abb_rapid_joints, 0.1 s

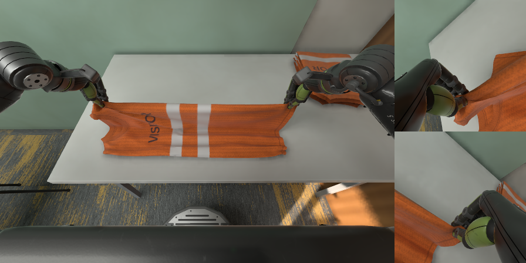R joints 42 63 -26 125 -123 89 -137, 450 -298 952, 1 1 -100, 100 0 1, 0, tips 13 39 124, 22 51 126, 2 50 125, -12 47 122, -27 49 109. L joints 60 72 -50 123 62 -79 47, 457 305 952, 0 0 -100, -100 0 0, 0, tips 13 -39 124, 22 -51 126, 2 -50 125, -12 -47 122, -28 -49 110. Torso joints 362. Base. Head 0 56. Camera 93 0 1319, 56 0 -83, 0 -100 0
T_ROB_R: MoveAbsJ [41.7,63.5,-26.2,124.9,-123.4,89.1,-137.2], vmax, fine, tool0;
T_ROB_R: g_MoveTo 0.0;
T_ROB_R: Set_thumb [13.5,38.8,124.1];
T_ROB_R: Set_index [21.8,50.5,125.8];
T_ROB_R: Set_middle [1.9,50.3,125.3];
T_ROB_R: Set_ring [-12.2,47.3,121.9];
T_ROB_R: Set_little [-27.3,49.0,109.2];
T_ROB_L: MoveAbsJ [60.3,71.9,-49.9,122.8,61.6,-78.9,46.8], vmax, fine, tool0;
T_ROB_L: g_MoveTo 0.0;
T_ROB_L: Set_thumb [12.6,-39.0,124.2];
T_ROB_L: Set_index [21.9,-50.5,125.7];
T_ROB_L: Set_middle [1.6,-49.5,125.4];
T_ROB_L: Set_ring [-12.4,-47.2,121.7];
T_ROB_L: Set_little [-28.0,-48.9,109.6];
Set_torso [362.3];
Set_base [0.0,0.0,0.0];
Set_head [-0.1,55.9];

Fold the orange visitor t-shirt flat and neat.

T_ROB_R: MoveAbsJ [43.1,65.1,-24.9,127.3,-120.5,91.3,-136.6], vmax, fine, tool0;
T_ROB_R: Set_thumb [20.9,79.1,100.6];
T_ROB_R: Set_index [18.1,25.6,112.8];
T_ROB_R: Set_middle [5.3,39.0,118.5];
T_ROB_R: Set_ring [-12.2,48.1,121.9];
T_ROB_R: Set_little [-27.1,49.3,109.2];
T_ROB_L: MoveAbsJ [61.4,74.1,-48.3,125.5,64.2,-80.1,47.0], vmax, fine, tool0;
T_ROB_L: Set_thumb [21.2,-79.4,101.2];
T_ROB_L: Set_index [17.9,-25.1,112.3];
T_ROB_L: Set_middle [5.5,-37.2,118.8];
T_ROB_L: Set_little [-27.1,-49.8,109.6];
Set_base [0.0,-0.2,0.0];
